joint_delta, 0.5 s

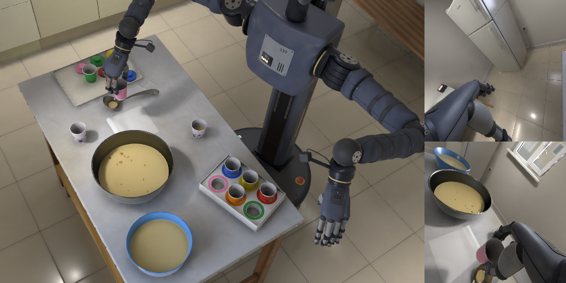R joints 59 86 -63 112 77 -52 17, 496 -402 183, 0 0 -100, 98 21 0, 46, tips 16 14 124, 23 76 125, 6 75 125, -10 42 59, -22 41 54. L joints 108 76 -89 100 -113 85 -126, 539 471 337, 0 0 -100, -85 -52 0, 96, tips 15 12 123, 21 -106 124, 4 -106 125, -13 -107 122, -28 -104 102. Torso joints 656. Base. Camera 1257 581 1522, -49 -34 -80, -66 75 8

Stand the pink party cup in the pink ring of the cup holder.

R595367419578376417671485t500505499i500497499m500497499r500500500l501500501 L496500504500499500500500 B500500500
